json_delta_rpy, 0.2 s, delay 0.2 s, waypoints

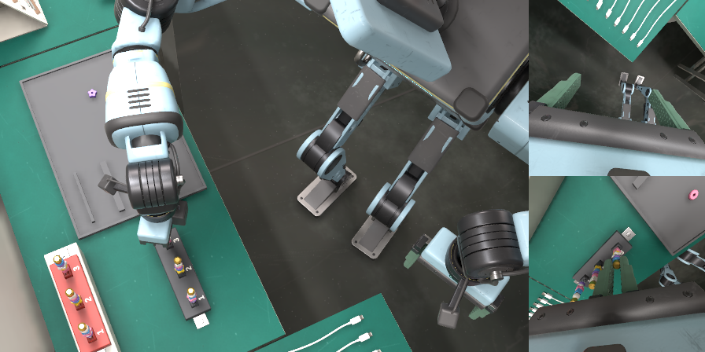R 605 -140 900, 0 0 -100, -84 -54 0, 12. L 426 284 1056, 0 0 -100, 0 -100 0, 110. Base. Camera 833 216 2099, -32 -22 -92, -64 76 4

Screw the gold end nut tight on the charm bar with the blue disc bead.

{"right": {"position": {"x": -0.1, "y": 0.2, "z": 0.4}, "rotation": {"roll": 0.0, "pitch": 0.1, "yaw": -51.1}, "grip": 0.07}, "left": {"position": {"x": 0.1, "y": -0.1, "z": 0.0}}, "base": {"forward": 0.0, "left": -0.1, "turn_left": 0.0}}
